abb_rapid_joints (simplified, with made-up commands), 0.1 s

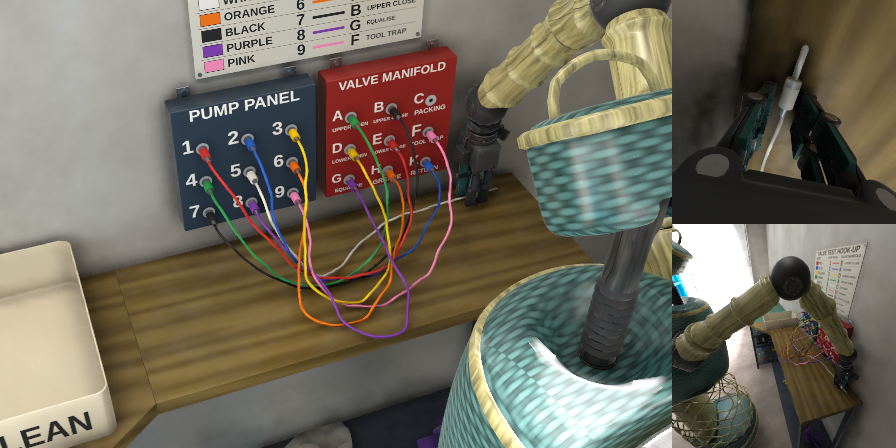R joints 130 22 -3 92 -20 -34 95, 786 -455 819, 5 -1 -100, -99 14 -5, 28. Torso joints 589. Base. Camera -369 601 2007, 65 -40 -64, -52 -86 1
MoveAbsJ [129.7,22.2,-3.2,92.1,-20.4,-33.9,95.4], v10, fine, tool0;
g_MoveTo 28.2;
Set_torso [589.3];
Set_base [0.0,0.0,0.0];

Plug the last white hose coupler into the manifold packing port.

MoveAbsJ [129.7,21.8,-3.4,92.4,-20.6,-33.3,95.6], v20, fine, tool0;
g_MoveTo 0.2;
Set_base [0.1,0.0,0.0];
